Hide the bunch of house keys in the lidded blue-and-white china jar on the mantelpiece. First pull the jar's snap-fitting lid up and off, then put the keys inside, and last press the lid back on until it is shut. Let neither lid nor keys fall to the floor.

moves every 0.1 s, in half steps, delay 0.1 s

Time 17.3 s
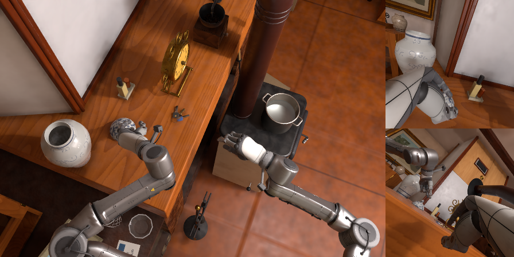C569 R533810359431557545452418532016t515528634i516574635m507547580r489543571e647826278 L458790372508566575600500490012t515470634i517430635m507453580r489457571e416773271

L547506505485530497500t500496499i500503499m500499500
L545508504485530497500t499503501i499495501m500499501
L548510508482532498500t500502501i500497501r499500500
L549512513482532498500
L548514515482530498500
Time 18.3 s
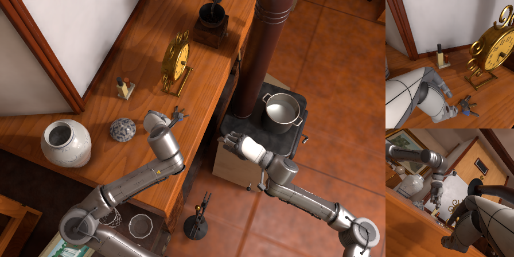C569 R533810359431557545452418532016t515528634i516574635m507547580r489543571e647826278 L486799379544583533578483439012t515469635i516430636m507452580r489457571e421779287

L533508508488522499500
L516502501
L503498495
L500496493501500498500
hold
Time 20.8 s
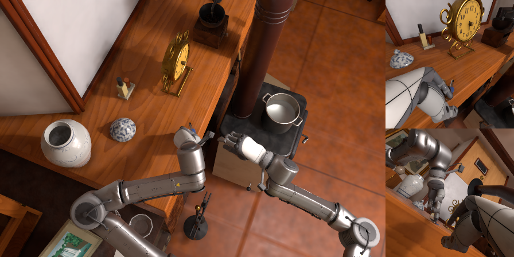C569 R533810359431557545452418532016t515528634i516574635m507547580r489543571e647826278 L510808364547585524571479433011t515469635i516431636m507452580r489457571e426782296

L478424493t500499500
L475422490502508501500t500503500i500497500
L475438490506518502500i500496500
L476454493508526503500
L476462493511530502500t500502500
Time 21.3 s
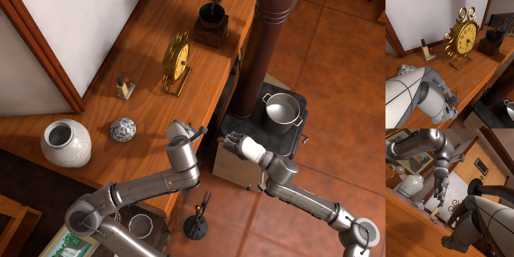C569 R533810359431557545453418532016t515528634i516574635m507547580r489543571e647826278 L504792363549584522565482426015t515471635i517428636m507452580r489457571e424778292

L476466493511534502500
L475466495511534502500
L475466495512532501500
L476464493512532501500
R494498498 L474464492511534502500
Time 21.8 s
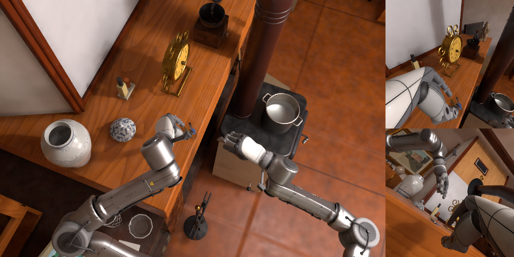C569 R533810359431557545452418532016t515528634i516574635m507547580r489543571e647826278 L497784362553584514539491408017t515472635i516427636m507452580r489457571e418774278

R481498499500502500500 L474464492511534502500
R467498502501506498500 L475466495512532501500
R457498503501508498500 L472464495512532501500
R453496505500508500500 L473464494512532501500
R452496504500508500500 L476464493512532503500
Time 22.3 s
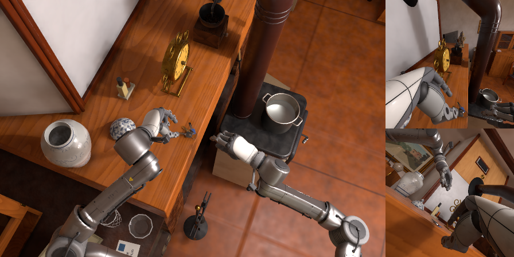C569 R525810360434558548453418533016t515528634i516574635m507547580r489543571e640829280 L490774361555584506509501400017t515472635i516427636m507452580r489457571e415771268

R460498502502508501500 L476464493512532503500
R470496502502506501500 L476466493511534502500
R483498500 L484476494506524502500
R495498497 L496488495
hold
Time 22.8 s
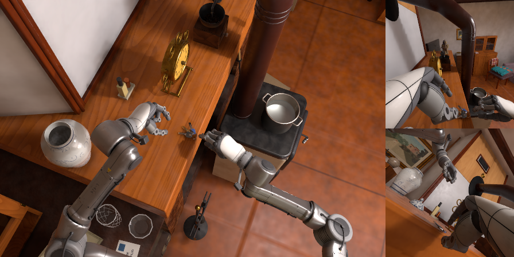C569 R516810362436558551455418536016t515528634i516574635m507547580r489543571e628834282 L484767361554584499483510402017t515472635i516427636m507452580r489457571e415771268

hold
hold
hold
R499498497
R498498499 L500500500
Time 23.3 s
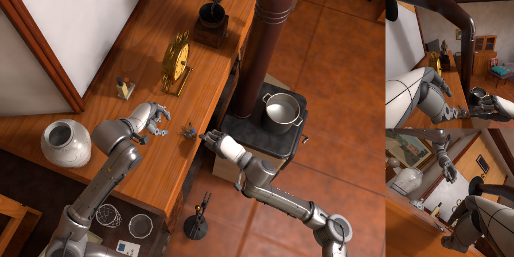C569 R516810362436557551455418535016t515528634i516574635m507547580r489543571e628835282 L484767360553584499483509402017t515472635i516427636m507452580r489457571e415771268

L502500501
R502498497
hold
hold
R481506504494502494500t500499500i500501500
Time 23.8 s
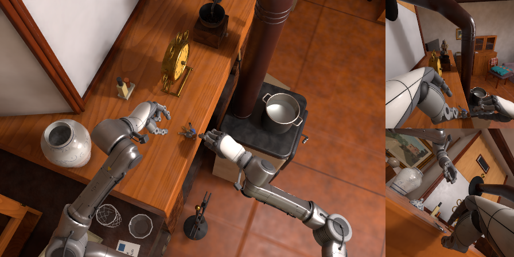C569 R516810362436557551455418535016t515528634i516574635m507547580r489543571e628835282 L484767361553584499483509402017t515472635i516427636m507452580r489457571e415771268

R463516512489504488500 L501498496
R470518509492504490500
R486516500496502495500
R499514497
R505512496502500501500t500501500i500498500
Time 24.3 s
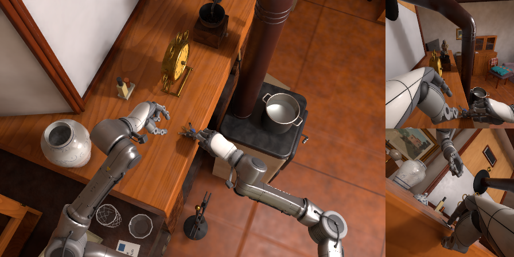C569 R510815364441564549451423541017t515527634i516574635m507547580r489543571e623830284 L483767361554584499483509402017t515472635i516427636m507452580r489457571e415771268

R508510491509500511500
R511508491517500518500t500503500i500498500
R510508492520500523500t500504499i500494499
R510504492521500526500t501509498i501491498m500500497r500501498e461592464
R508502491521500526500t501510498i501489498m500500496r500500497e455582463
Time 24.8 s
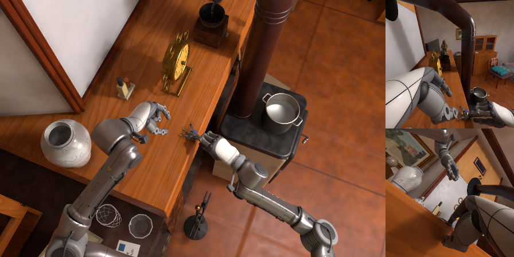C569 R512817364433549555462413531013t515531634i516573635m507547580r489543571e619847279 L484767361553585499483509402017t515472635i516427636m507452580r489457571e415771268

R508504491521500526500t500506499i501494499r500500497e443578459
R506504492523500527500t500505499i501494499m500500497r500500497
R503504495522500524500t499500500i500499499m500500497r500500497
R501500498513500516500t499502499i500497499m500500497r500500497
R501494498t499499500i500501500m500500497r500501497
